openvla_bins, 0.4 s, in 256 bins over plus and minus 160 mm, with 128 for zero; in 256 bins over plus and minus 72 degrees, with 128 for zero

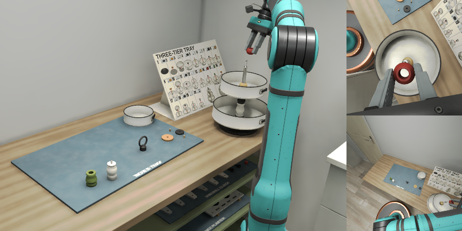R 307 -260 1513, -39 90 20, -50 -39 77, 32. Camera 1497, 4 -90 -43

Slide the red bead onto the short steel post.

120 152 136 128 128 128 2
